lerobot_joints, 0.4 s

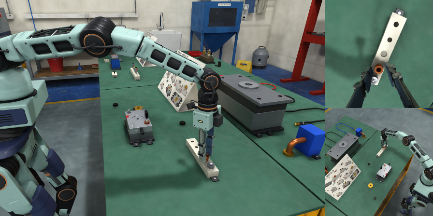R joints 27 75 19 44 -24 60 42, 682 -246 57, 4 -5 -100, 80 60 0, 38. Torso joints 428. Base. Camera 361 -831 552, 23 87 -43, 97 -25 0
{"j1.pos": 26.9, "j2.pos": 75.0, "j3.pos": 19.3, "j4.pos": 44.1, "j5.pos": -23.7, "j6.pos": 60.2, "j7.pos": 42.3, "grip.pos": 28, "t1.pos": 428.4, "forward.pos": 0.0, "left.pos": 0.0, "turn_left.pos": 0.0}

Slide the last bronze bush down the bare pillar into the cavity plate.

{"j1.pos": 27.0, "j2.pos": 75.0, "j3.pos": 19.2, "j4.pos": 44.6, "j5.pos": -23.7, "j6.pos": 59.8, "j7.pos": 42.4, "grip.pos": 28, "t1.pos": 428.4, "forward.pos": 0.0, "left.pos": -0.1, "turn_left.pos": 0.0}
